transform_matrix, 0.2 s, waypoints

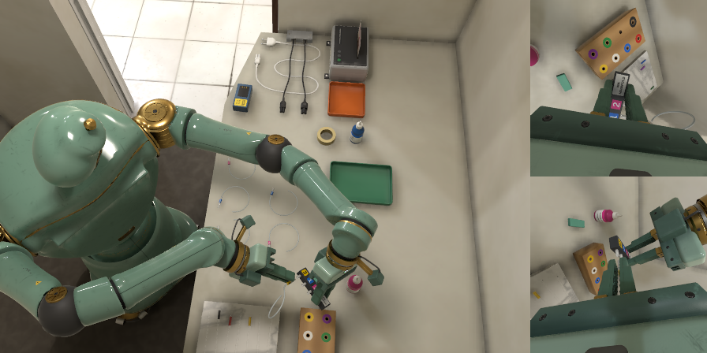R 632 190 201, 69 45 -57, 38 45 81, 6. L 711 217 172, 12 -53 -84, -12 -85 51, 21. Camera 804 -14 1254, -33 30 -90, 71 71 -3
right matrix: -0.622 0.379 0.685 0.632 0.771 0.448 0.453 0.190 -0.135 0.810 -0.570 0.201; gripper: 0.006
left matrix: 0.986 -0.120 0.120 0.711 -0.039 -0.850 -0.526 0.217 0.165 0.514 -0.842 0.172; gripper: 0.021

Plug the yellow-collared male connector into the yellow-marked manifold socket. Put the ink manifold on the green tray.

right matrix: -0.622 0.378 0.686 0.631 0.771 0.447 0.453 0.193 -0.135 0.811 -0.569 0.199; gripper: 0.000
left matrix: 0.986 -0.120 0.120 0.711 -0.039 -0.849 -0.526 0.217 0.165 0.514 -0.842 0.172; gripper: 0.000
